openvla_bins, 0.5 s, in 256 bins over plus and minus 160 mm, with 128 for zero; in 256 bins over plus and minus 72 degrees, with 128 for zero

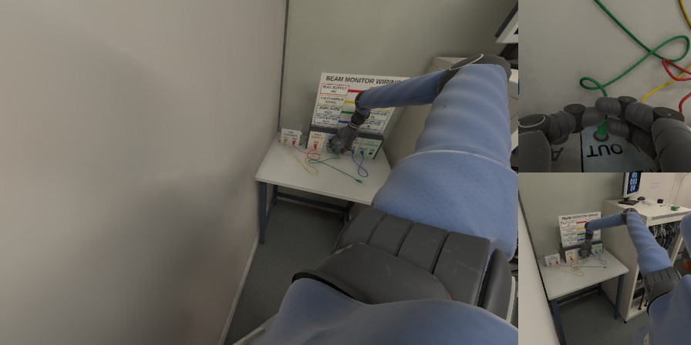R 492 -138 1110, -23 68 70, -95 -32 1, 0, tips 0 -11 159, 15 -2 158, -15 12 162. Base. Head -39 40. Camera 662, 0 -76 -65

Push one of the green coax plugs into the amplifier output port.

128 128 128 128 128 128 41 128 105 137 128 152 134 128 150 134 128 128 128 128 128
